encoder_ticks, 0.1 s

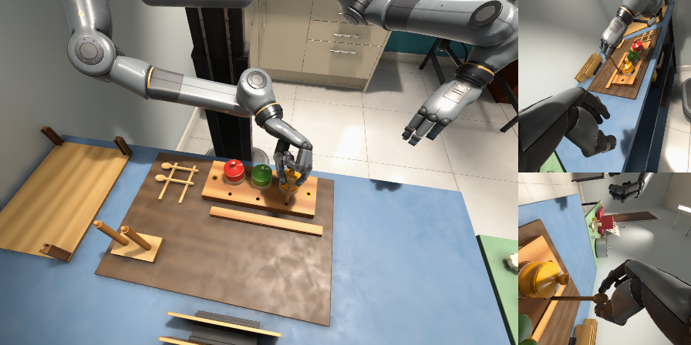R joints 49 5 -89 81 -24 -55 39, 491 243 163, 76 -6 -64, 26 94 21, 7, tips 17 30 123, 25 64 124, 6 44 68, -13 41 61. L joints -19 44 38 102 82 -91 -61, 355 551 189, 0 1 -100, -72 70 1, 32, tips 17 -23 123, 26 -71 124, 6 -71 124, -13 -40 66. Torso joints 814. Base. Camera 785 184 631, -55 -2 -83, -4 100 0
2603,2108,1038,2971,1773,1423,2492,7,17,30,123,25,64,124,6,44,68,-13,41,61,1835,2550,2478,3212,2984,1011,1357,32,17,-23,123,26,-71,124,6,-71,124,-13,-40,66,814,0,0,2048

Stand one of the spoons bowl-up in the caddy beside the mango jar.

2599,2112,1036,2972,1766,1433,2500,0,17,33,122,25,62,124,6,44,68,-13,41,61,1835,2550,2478,3212,2984,1011,1357,32,17,-22,124,26,-71,124,6,-71,124,-13,-41,67,814,0,0,2048
